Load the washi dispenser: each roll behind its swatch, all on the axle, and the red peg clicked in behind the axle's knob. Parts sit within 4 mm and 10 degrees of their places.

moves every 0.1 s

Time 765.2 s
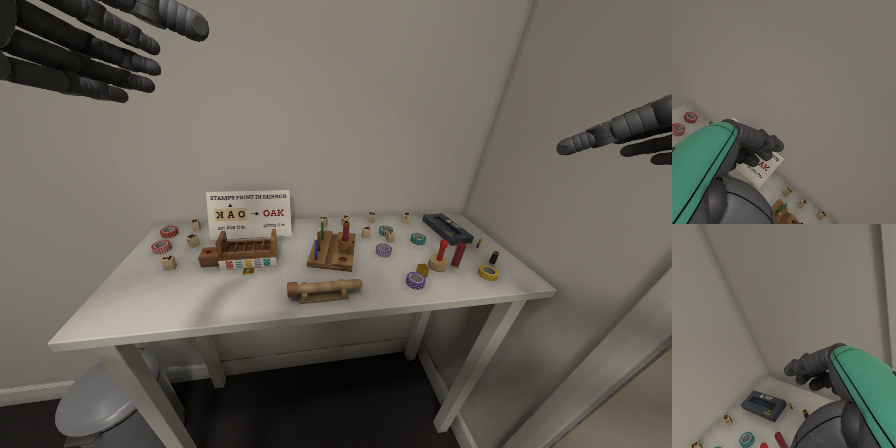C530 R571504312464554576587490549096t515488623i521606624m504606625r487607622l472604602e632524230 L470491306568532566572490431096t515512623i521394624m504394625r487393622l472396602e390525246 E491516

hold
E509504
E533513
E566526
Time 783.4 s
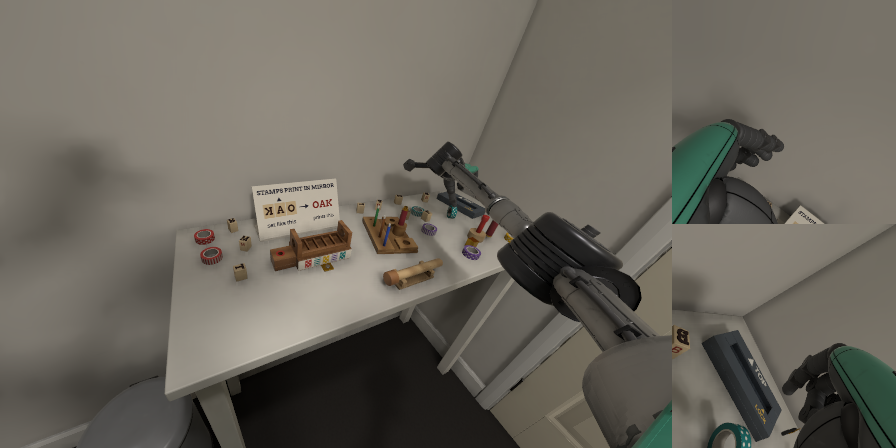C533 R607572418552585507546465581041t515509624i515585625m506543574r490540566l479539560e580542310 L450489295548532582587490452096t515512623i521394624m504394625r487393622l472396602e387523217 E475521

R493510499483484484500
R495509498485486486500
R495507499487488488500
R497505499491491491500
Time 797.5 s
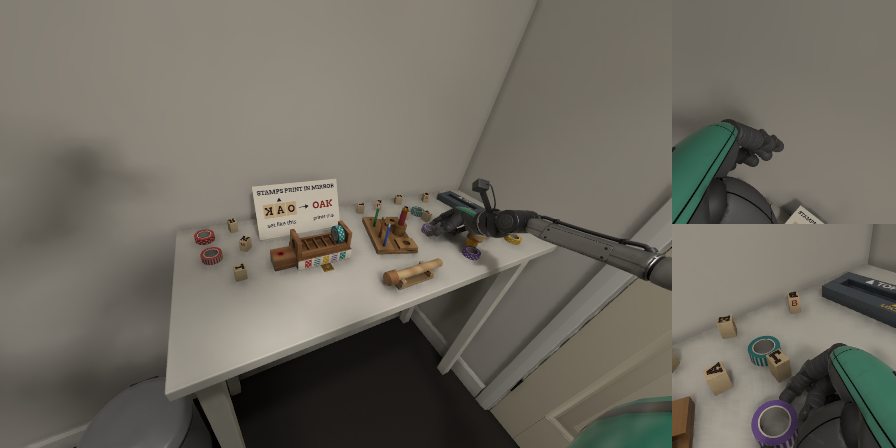C533 R584588394438573528541500591024t515519624i515574625m506543574r490540566l478539560e621535277 L450489295548532582587490452096t515512623i521394624m504394625r487393622l472396602e387523217 E475521

Rt500501500i500499500
Rt501506499i501495499m500500498r500500498l501500499
Rt501510498i502490498m500500497r500500497l501500497
Rt501511498
R500499500t501512498i501488498m500500497r500500497
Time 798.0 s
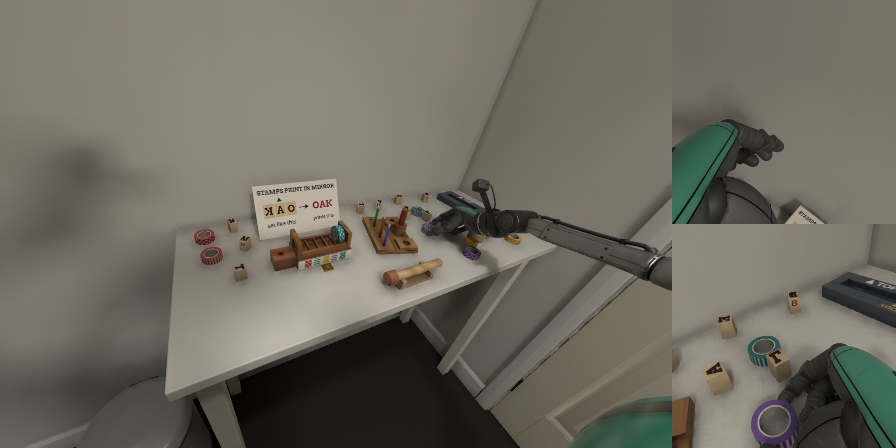C533 R584588394438573528541500591022t515521624i516573625m506543572r490540563l479539557e621535277 L450489295548532582587490452096t515512623i521394624m504394625r487393622l472396602e387523217 E475521

R500496500m500500497r500500497l500500498
R499491501m500500497l501500498
R497484504500500499500m500500497r500500497l501501498
R494478508500499497500m500500497r500500497l500501498
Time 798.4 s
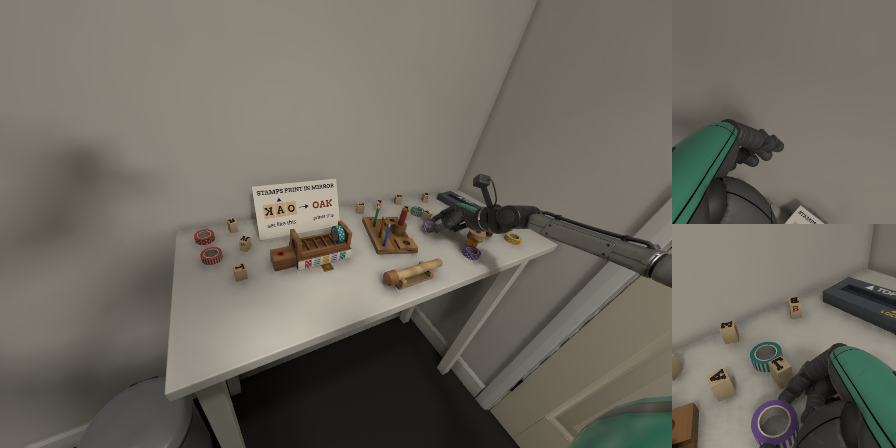C533 R584585394438573528541500591022t515521624i515572625m506544569r491540561l479539555e621535277 L450489295548532582587490452096t515512623i521394624m504394625r487393622l472396602e387523217 E475521

R488475515500497494500
R482475522500496492500m500500497r499501497l500500498
R477474525500495490500e479517527
R473473525501494488500m500501497l500501498
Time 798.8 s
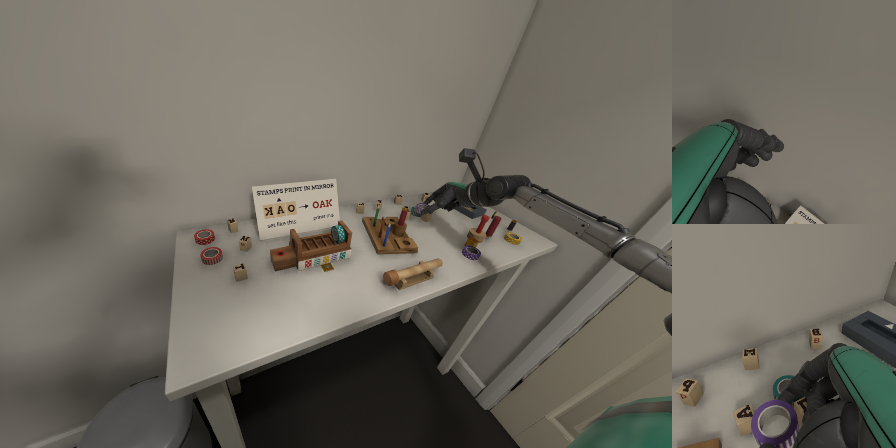C533 R577574403445580524535496594022t515521624i515572625m506544565r490541557l479540553e615541285 L450489295548532582587490452096t515512623i521394624m504394625r487393622l472396602e387523217 E475521

R466470523501492484500
R459469520501491480500
R451469514501489476500r500502499l500501499
R444471506501487473500
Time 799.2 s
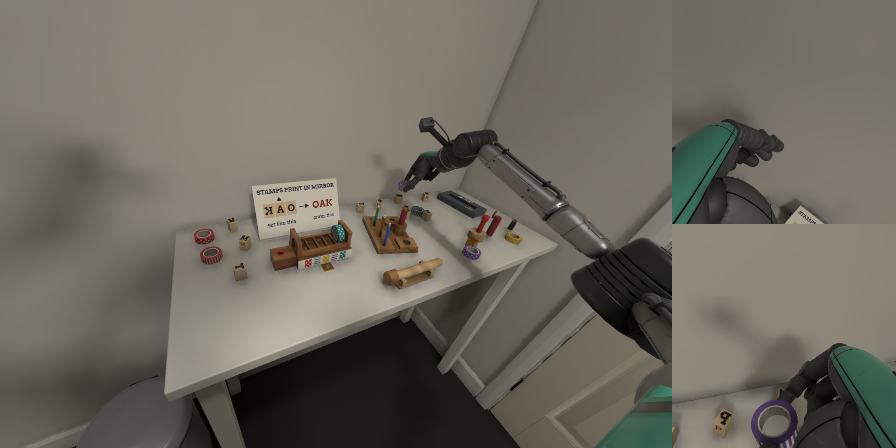C533 R560561411467593518519488597022t515521624i515572625m506545563r490541556l478542552e599542300 L450489295548532582587490452096t515512623i521394624m504394625r487393622l472396602e387523217 E475521

R440475494501485470500
R439481483501485469500e467486518
R441490472501486470500e475488512
R445497463500486471500
